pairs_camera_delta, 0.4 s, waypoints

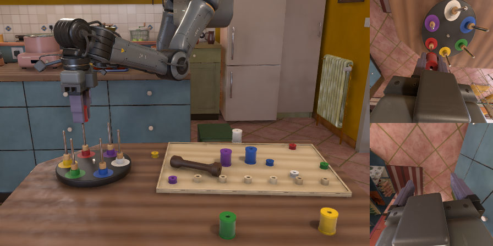R -482 -121 1675, 1 95 31, -28 -30 91, 94. L -268 -18 873, 0 95 31, -9 31 -95, 28. Base. Camera 1247, -1 -95 -31

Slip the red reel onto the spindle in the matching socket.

R: position x=+0 y=+0 z=+0 | L: position x=+0 y=+33 z=+10 rotation rx=+0.5 ry=+0.5 rz=+0.2 grip=-4 | base forward=+0 left=+0 turn_left=+0.0
